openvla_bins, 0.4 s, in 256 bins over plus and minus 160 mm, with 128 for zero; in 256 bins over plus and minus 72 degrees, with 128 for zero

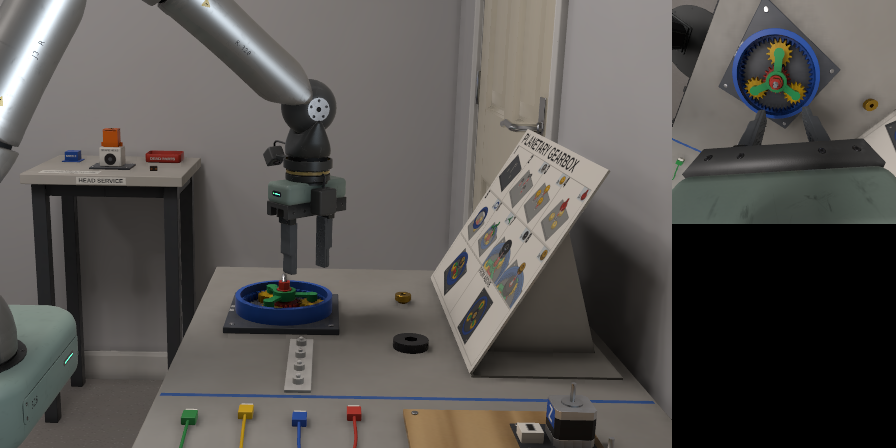R -43 55 1237, -2 97 22, 73 -13 67, 51. Base. Camera 422, 2 -97 -22

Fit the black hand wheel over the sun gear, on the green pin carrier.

186 147 93 129 93 120 140 128 128 128
